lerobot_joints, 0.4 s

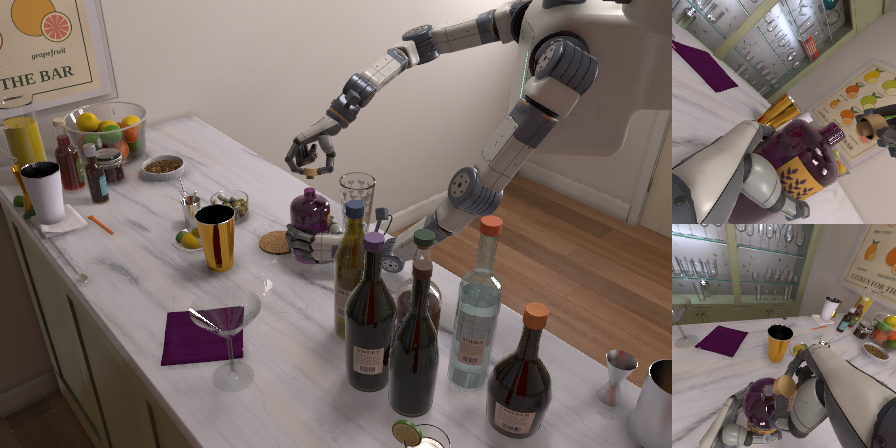R joints 67 24 -87 85 41 -43 79, 535 50 199, -1 44 -90, 99 10 3, 15, tips 18 26 107, 17 67 108, 7 45 63, -10 42 56, -22 41 51. L joints 28 10 -73 30 71 52 76, 544 65 80, 65 -76 1, -76 -65 -1, 81, tips 17 9 123, 21 -88 125, 4 -88 126, -13 -89 122, -27 -94 107. Torso joints 814. Camera 361 1308 870, 8 -84 -53, -100 -9 0
{"right_j1.pos": 67.4, "right_j2.pos": 23.9, "right_j3.pos": -87.1, "right_j4.pos": 84.6, "right_j5.pos": 41.5, "right_j6.pos": -42.9, "right_j7.pos": 78.8, "right_grip.pos": 16, "right_thumb_x.pos": 17.7, "right_thumb_y.pos": 25.6, "right_thumb_z.pos": 106.5, "right_index_x.pos": 17.3, "right_index_y.pos": 66.5, "right_index_z.pos": 107.6, "right_middle_x.pos": 6.6, "right_middle_y.pos": 45.0, "right_middle_z.pos": 62.6, "right_ring_x.pos": -10.0, "right_ring_y.pos": 42.4, "right_ring_z.pos": 56.1, "right_little_x.pos": -21.6, "right_little_y.pos": 41.4, "right_little_z.pos": 51.1, "left_j1.pos": 28.1, "left_j2.pos": 9.8, "left_j3.pos": -73.2, "left_j4.pos": 30.0, "left_j5.pos": 71.0, "left_j6.pos": 51.7, "left_j7.pos": 75.8, "left_grip.pos": 85, "left_thumb_x.pos": 16.9, "left_thumb_y.pos": 8.8, "left_thumb_z.pos": 123.0, "left_index_x.pos": 20.7, "left_index_y.pos": -87.6, "left_index_z.pos": 125.1, "left_middle_x.pos": 4.2, "left_middle_y.pos": -87.6, "left_middle_z.pos": 125.5, "left_ring_x.pos": -12.6, "left_ring_y.pos": -88.5, "left_ring_z.pos": 122.3, "left_little_x.pos": -27.5, "left_little_y.pos": -94.5, "left_little_z.pos": 107.3, "t1.pos": 814.2}

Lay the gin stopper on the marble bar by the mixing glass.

{"right_j1.pos": 71.5, "right_j2.pos": 22.2, "right_j3.pos": -89.1, "right_j4.pos": 85.2, "right_j5.pos": 43.1, "right_j6.pos": -50.3, "right_j7.pos": 74.9, "right_grip.pos": 0, "right_thumb_x.pos": 17.8, "right_thumb_y.pos": 30.8, "right_thumb_z.pos": 104.3, "right_index_x.pos": 18.5, "right_index_y.pos": 59.3, "right_index_z.pos": 104.6, "right_middle_x.pos": 6.6, "right_middle_y.pos": 45.1, "right_middle_z.pos": 62.6, "right_ring_x.pos": -10.5, "right_ring_y.pos": 41.8, "right_ring_z.pos": 56.6, "right_little_x.pos": -21.2, "right_little_y.pos": 41.4, "right_little_z.pos": 51.0, "left_j1.pos": 28.0, "left_j2.pos": 10.0, "left_j3.pos": -73.1, "left_j4.pos": 30.3, "left_j5.pos": 71.1, "left_j6.pos": 51.5, "left_j7.pos": 76.0, "left_grip.pos": 70, "left_thumb_x.pos": 13.5, "left_thumb_y.pos": -11.9, "left_thumb_z.pos": 124.9, "left_index_x.pos": 20.6, "left_index_y.pos": -69.3, "left_index_z.pos": 124.0, "left_middle_x.pos": 4.6, "left_middle_y.pos": -77.3, "left_middle_z.pos": 123.8, "left_ring_x.pos": -12.1, "left_ring_y.pos": -84.3, "left_ring_z.pos": 122.3, "left_little_x.pos": -26.4, "left_little_y.pos": -88.0, "left_little_z.pos": 109.9, "t1.pos": 814.3}
